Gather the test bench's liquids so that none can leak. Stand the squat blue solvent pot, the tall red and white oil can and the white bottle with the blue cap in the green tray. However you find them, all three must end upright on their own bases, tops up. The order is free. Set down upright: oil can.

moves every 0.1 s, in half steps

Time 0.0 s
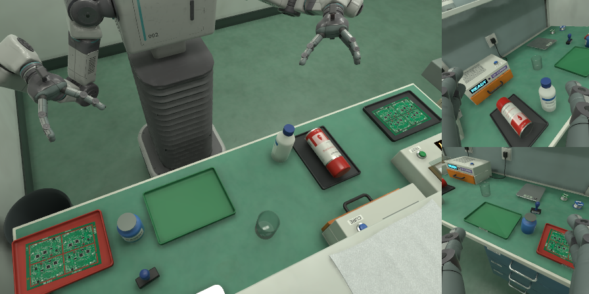C555 R412654378569539439438489423126t500425646i512574647m488574647e372712461 L585640429484529406409532526126t500575645i512426647m488426647e582674562

R498498501 L498496501
L498498501
L496500499
L491502496501500502500e502502492
L485502492504502507500e505502487
L482504488506504510500e509502481
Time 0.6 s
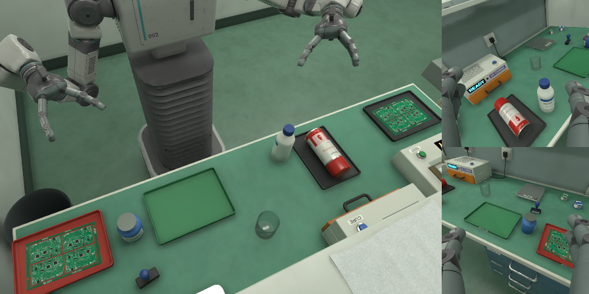C555 R412654378569539439438489423126t500425646i512574647m488574647e372712461 L584641428482530406408530527126t500575645i512426647m488426647e583675561

L477508484505504512500e508504477
L472512481507502512500e508504475
L468514478511504513500e511502470
L463514475513504515500e513502464
L459514474514504518500e514500460
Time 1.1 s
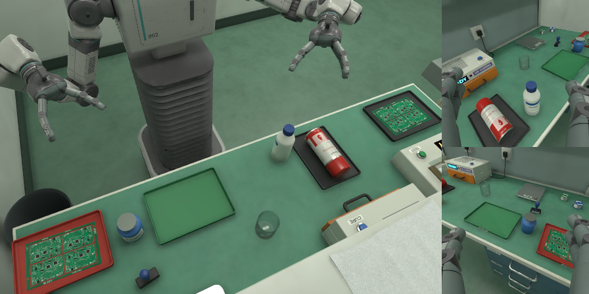C555 R412654378569539439438489423126t500425646i512574647m488574647e372712461 L578645423476534409407518531126t500575645i512426647m488426647e585675554

L453518472517504516500e515498456
L451518472519504515500e515496454
L449518471519502515500e514494450
L447520471521502515500e516490448
L447522473523502514500e516486448
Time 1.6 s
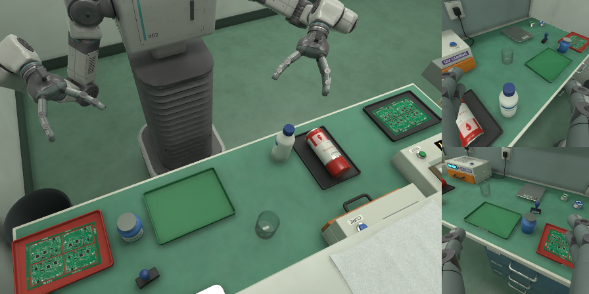C555 R412654378569539439438489423126t500425646i512574647m488574647e372712461 L565650415468544416406498535126t500575645i512426647m488426647e589674542

L446524475526500510500
L450522478527496508500e515476444
L453524481527494507500e517474446
L459524482528492505500e517468446
L464526485529490501500e514466450
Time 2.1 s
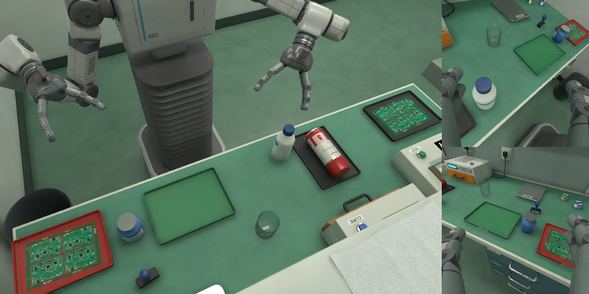C555 R412654378569539439438489423126t500425646i512574647m488574647e372712461 L551659408466562430406481529126t500575645i512426647m488426647e594668528

L470524489527488498500e512462451
L477526492526486496500e511460455
L485526494526482494500e512458460
L493522496524480493500e509456461
L500520498521480491500e508456467
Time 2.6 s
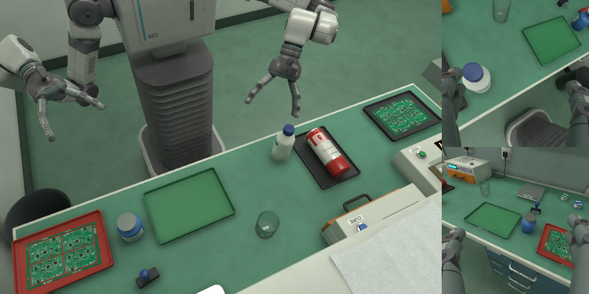C555 R412654377569539439438489423126t500425646i512574647m488574647e372712461 L546667405478579443403479510126t500575645i512426647m488426647e597657517

L508520500519478490500e507458471
L512516501517476490500e506458475
L516512504515478489500e504460476
L519508505513478489500e503460480
L521508505511478488500e502466484
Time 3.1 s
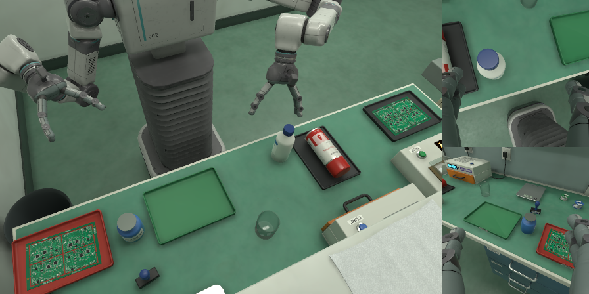C555 R412654377569539439438489423126t500425646i512574647m488574647e372712461 L550671405495588452401488489126t500575645i512426647m488426647e599646511

L522504503509480490500e501468486
L521502505506482491500e500472490
L519502505504486491500e501478494
L517500506504488493500e500482492
L511498505503490495500e500486492
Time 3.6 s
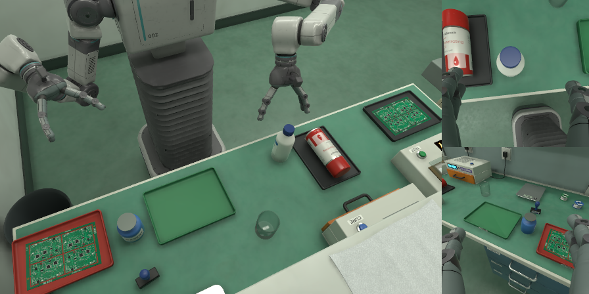C555 R412654378569539439438489423126t500425646i512574647m488574647e372712461 L556673406511590459404498471126t500575645i512426647m488426647e599639509

L507498504501492496500e499490494
L503496503
hold
hold
L500498502
hold
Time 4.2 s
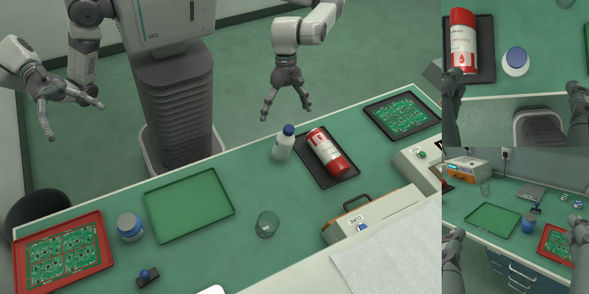C555 R412654377569539439438489423126t500425646i512574647m488574647e372712461 L558673407514590459405500468126t500575645i512426647m488426647e599637508

hold
hold
L499496504
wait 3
L502524490t500495500i500505500m500505500
L505550479t500490500i500510500m500510500
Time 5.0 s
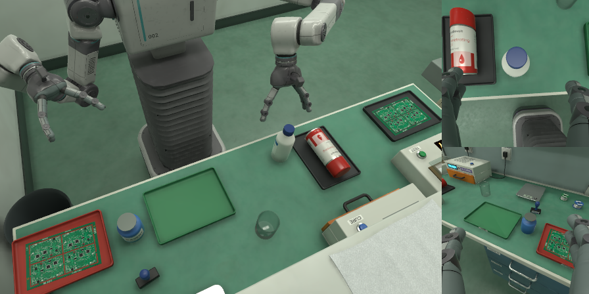C555 R412654378569539439438489423126t500425646i512574647m488574647e372712461 L558675406514590459405500468126t500574646i512427647m488427647e599638508

L507568471t500488500i500512500m500512500
L509568469500500500500t500490500i500511500m500511500
L510560474t500492500i500511500m500511500
L507552479t500494500i500511500m500511500
L506538485t500494500i500511500m500511500
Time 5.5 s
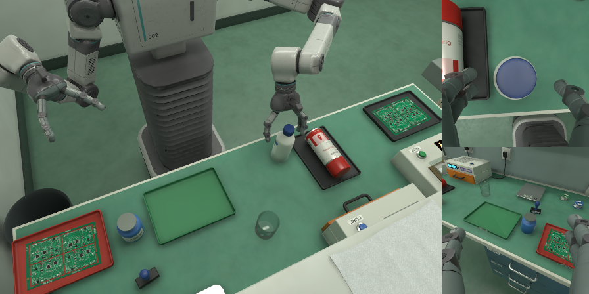C555 R412654377569539439438489423126t500425646i512574647m488574647e372712461 L560692398514591460405500468097t500559646i512445647m488445647e597644504

L505528489t500494500i500511500m500511500
L501514494t500493500i500511500m500511500
Lt500492500i500511500m500511500
Lt500492500i500511500m500511500
Lt500498500i500505500m500505500
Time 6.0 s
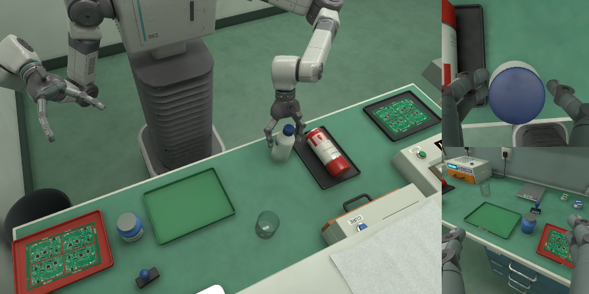C555 R412654377569539439438489423126t500425646i512574647m488574647e372712461 L561697396514591460405500468074t500550646i512459647m488459647e597646503

Lt500498500i500505500m500505500
Lt500497500i500505500m500505500
Lt500496500
Lt500496500i500505500m500501500
Lt500496500i500506500
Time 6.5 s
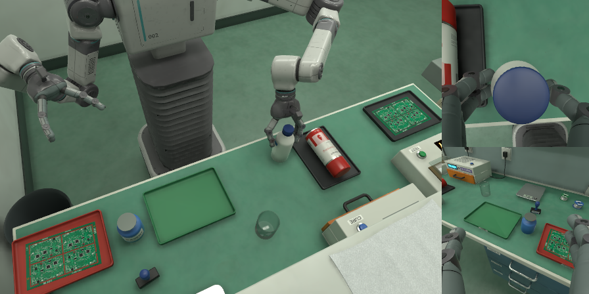C555 R412654377569539439438489423126t500425646i512574647m488574647e372712461 L561696397514590460405500468062t500545646i512467647m488466647e597646503

Lt500496500i500502500
Lt500496500i500500499
Lt500495500
Lt500495500i500499500
Lt500495499
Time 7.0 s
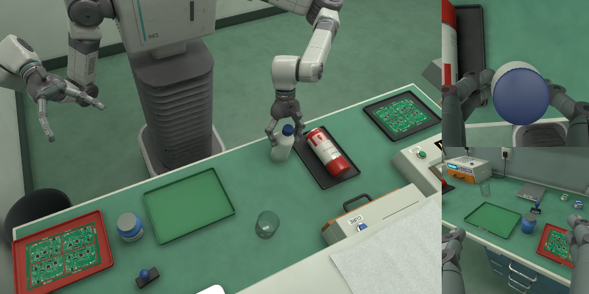C555 R412654377569539439438489423126t500425646i512574647m488574647e372712461 L561696397514590460405500468056t500539646i512467647m488465647e597646503

Lt500497499i500503500m500503499
Lt500491498i500510498m500509498
Lt500485497i500515497m500514497
Lt500483496i500515496m500514497
Lt500481496i500516496m500514497
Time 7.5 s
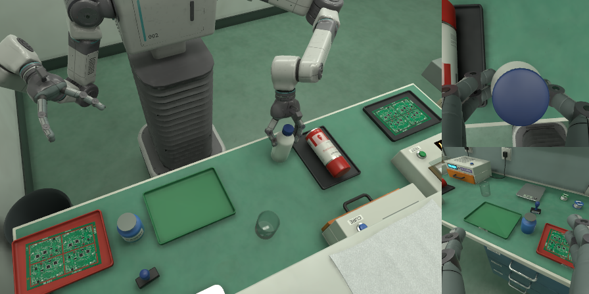C555 R412654377569539439438489423126t500425646i512574647m488574647e372712461 L561697397514591460405500468052t500537645i512469646m488468646e597646503

Li500515497
hold
hold
L496466499
L491438496500502500500
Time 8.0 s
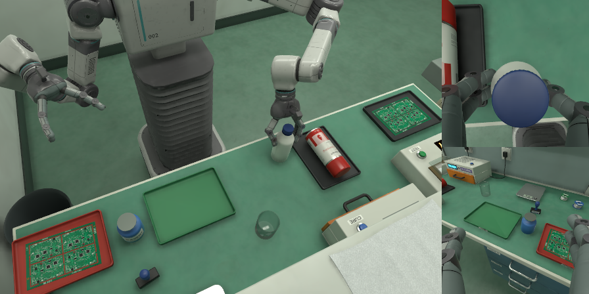C555 R412654377569539439438489423126t500425646i512574647m488574647e372712461 L561695396514591460405500468052t500537645i512469646m488468646e597645503

L472422481500508500500
L451428464500512500500
L430450448500514500500
L420478440500514500500
L415492436500514500500
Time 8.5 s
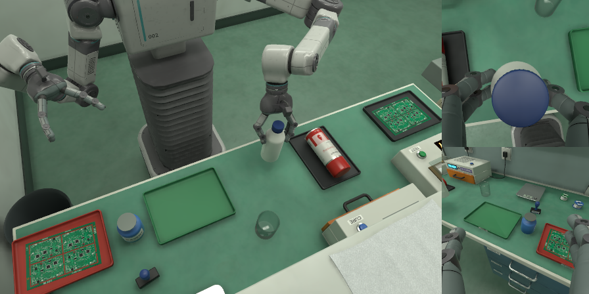C555 R412654378569539439438489423126t500425646i512574647m488574647e372712461 L549681387510591459403500476052t500537645i512469646m488468646e591642488

L414494438500514500500
L414492438498516500500
L418492439498516500500
L416492439498514501500
L416494439498514501500
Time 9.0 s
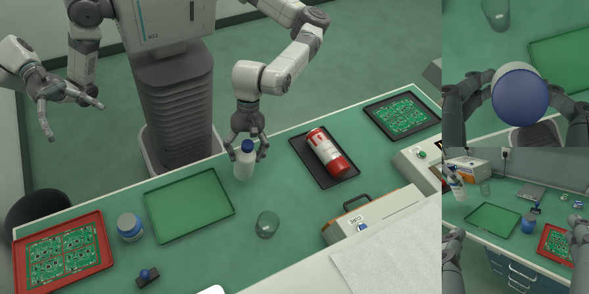C555 R412654377569539439438489423126t500425646i512574647m488574647e372712461 L524680368504591458400500491052t500537645i512469647m488468646e576641468

L416494437498514500500
L418494437498514500500
L418492439498514500500
L418494439498516500500
L420500440500516502500
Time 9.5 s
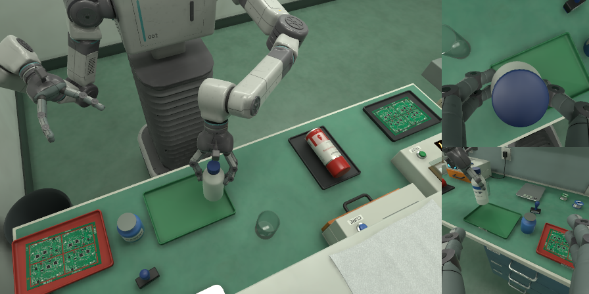C555 R412654377569539439438489423126t500425646i512574647m488574647e372712461 L502680350498591458400500505052t500537645i512469646m488468646e554639452

L425510445500514502500
L444530460498512500500
L468544478498508500500
L489532493498504501500
L500508502
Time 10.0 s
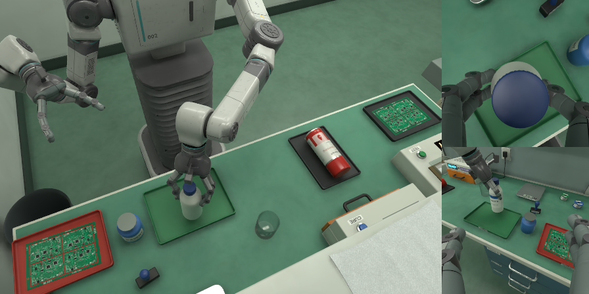C555 R412654377569539439438489423126t500425646i512574647m488574647e372712461 L488688340494591459401500514052t500537645i512469646m488468646e538641447

hold
hold
hold
hold
hold
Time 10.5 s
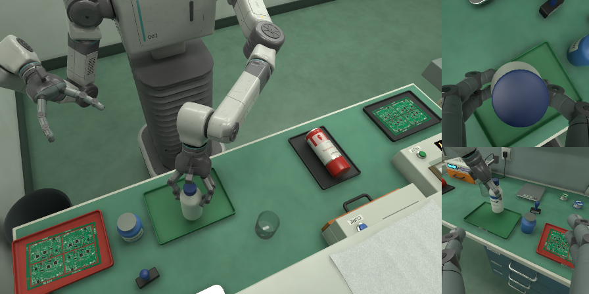C555 R412654377569539439438489423126t500425646i512574647m488574647e372712461 L489688340494591458401500514052t500537645i512469646m488468646e539641447

L503494505i500516496m500514498
hold
hold
hold
L501510502502500499500
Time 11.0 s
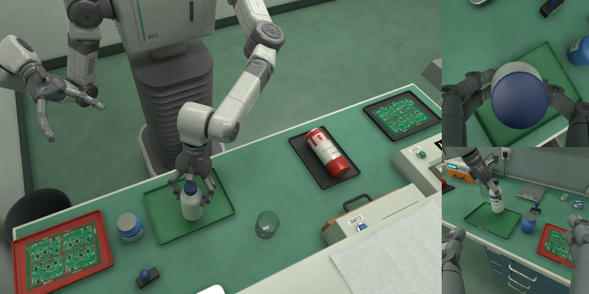C555 R412654377569539439438489423126t500425646i512574647m488574647e372712461 L489688340494591458401500514051t500537645i512469646m488468647e539641447

L501524502504500499500
L501528502504500499500
L501518504502502499500
L501512504
L501508504500500500500t500486498i500512497m500510498
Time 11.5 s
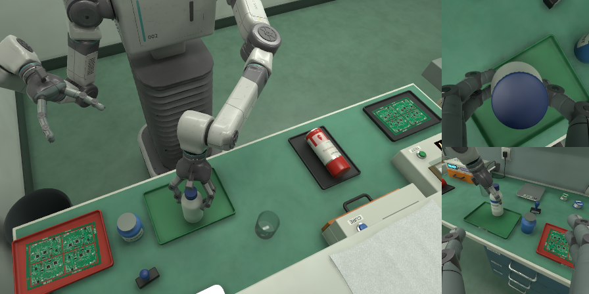C555 R412654377569539439438489423126t500425646i512574647m488574647e372712461 L489695340495592461401501515051t500537645i512469646m488468647e536643446

L501504504t500495499i500504499m500503499
Lt500501500i500499500m500499500
Lt500501500i500499500m500499500
Lt500502500i500498500m500498500
Lt500502500i500498500m500498500
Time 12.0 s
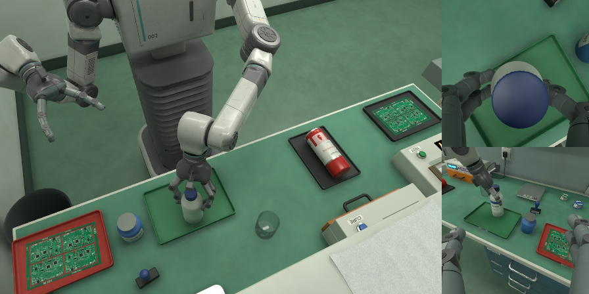C555 R412654377569539439438489423126t500425646i512574647m488574647e372712461 L489696340495592461401500514056t500539645i512467647m488466647e536643446

Lt500505500i500493500m500493500
Lt500510500i500487500m500488500
Lt500508500i500489500
Lt500504500
hold
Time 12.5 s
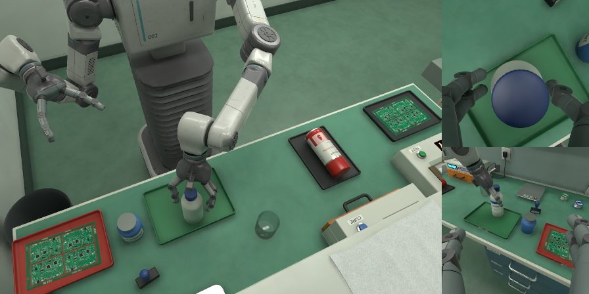C555 R412654377569539439438489423126t500425646i512574647m488574647e372712461 L489696340495592461401500514076t500548645i512456647m488455647e536643446

Lt500499500m500499500
hold
hold
L503468515t500505500i500494500m500494500
L504438528t500509500i500491500m500491500
L509414539504496499500
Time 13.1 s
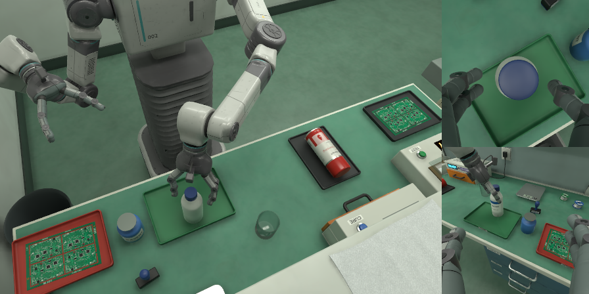C555 R412654377569539439438489423126t500425646i512574647m488574647e372712461 L490688343495592461401501514088t500553646i512449647m488448647e540641447

L518412545508492500500i500495500
L546426548511488498500
L575456547513486499500
L596480544515486499500
L603498541514486501500
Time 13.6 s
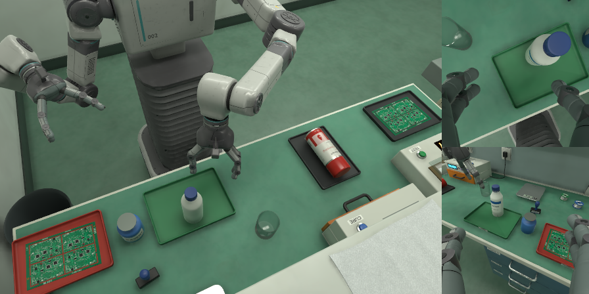C555 R412654377569539439438489423126t500425646i512574647m488574647e372712461 L506675355499595470400500503094t500556645i512446647m488445647e553634452

L604508539514486501500
L606510538515486499500
L604510537515488499500
L606510538514486501500
L606510538512486501500
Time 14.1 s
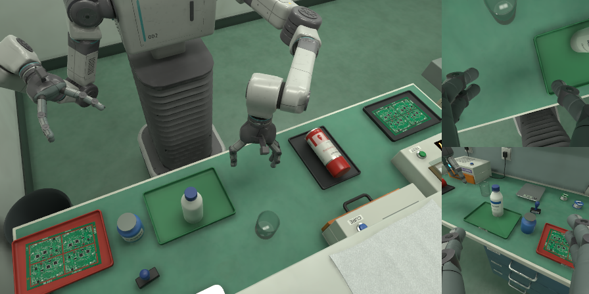C555 R412654377569539439438489423126t500425646i512574647m488574647e372712461 L534679365502598482401500490094t500556645i512446647m488445647e567636460

L604508537512486501500
L602510537514486501500
L606510538514486501500
L606510538514486503500
L604510537512486503500
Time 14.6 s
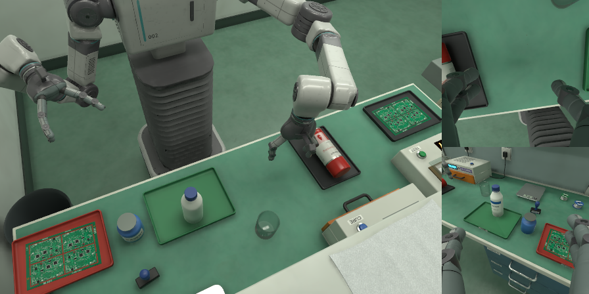C555 R412654377569539439438489423126t500425646i512574647m488574647e372712461 L559681373501600493402500479094t500556645i512446647m488445647e577636469

L604510537512486503500
L604510537512488503500
L602508537514488503500
L604510537514486503500
L600516536512486503500
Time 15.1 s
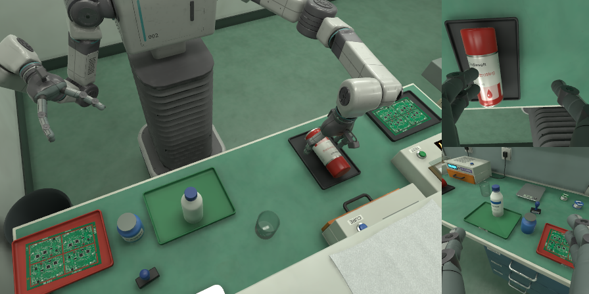C555 R412654377569539439438489423126t500425646i512574647m488574647e372712461 L590685384497600506406500465094t500556645i512446647m488445647e582636474

L594524535512486503500
L569536529510488502500
L544544523508490502500
L521532515
hold
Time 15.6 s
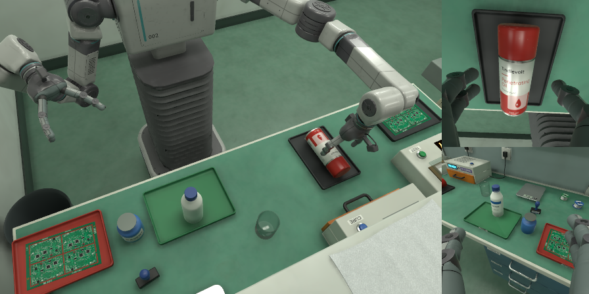C555 R412654377569539439438489423126t500425646i512574647m488574647e372712461 L604694390494599513409500458094t500556645i512446647m488445647e581638473

L497496503500500500500
hold
L498496501
hold
L500502502t500495500i500502500m500502500
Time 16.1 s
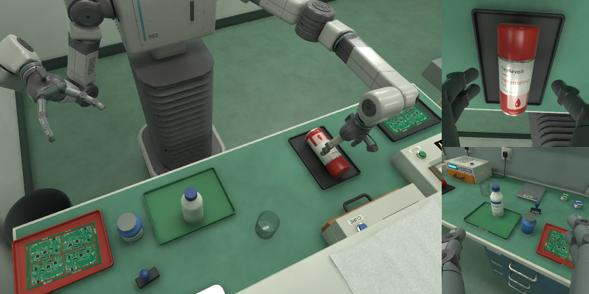C555 R412654377569539439438489423126t500425646i512574647m488574647e372712461 L603694390494599513409500458094t500556645i512446647m488445647e581638473

L497526505t500490500i500508500m500508500
L496552509t500487500i500512500m500512500
L496562509498502500500i500512500m500512500
L496556509i500510500m500511500
L496546509500500500500t500497500i500505500m500505500
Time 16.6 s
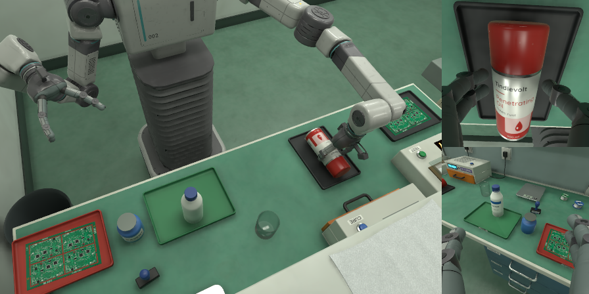C555 R412654377569539439438489423126t500425646i512574647m488574647e372712461 L603708391494599512409500458067t500543645i512459647m488459647e582644475

L496532507t500496500i500504500m500504500
L497516505t500501500i500504500m500504500
Lt500488499i500515498m500515498
Lt500478496i500522496m500522496
Lt500471493i500523495m500523495
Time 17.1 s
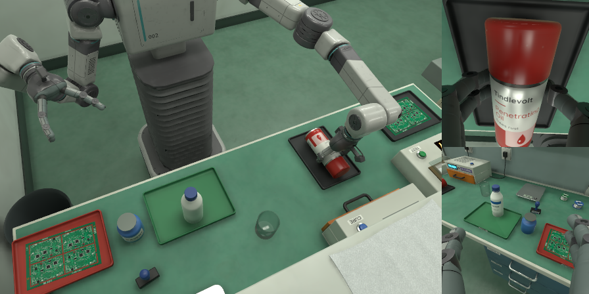C555 R412654377569539439438489423126t500425646i512574647m488574647e372712461 L602712392494599513409500458059t500541646i512465646m488465646e582646475

Lt500461487i500529492m500529492
L498496501t500460486i500530491m500530491
Lt500458484i500534489m500535489
Li500535489
Lt500459485
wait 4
L498494501
hold
hold
hold
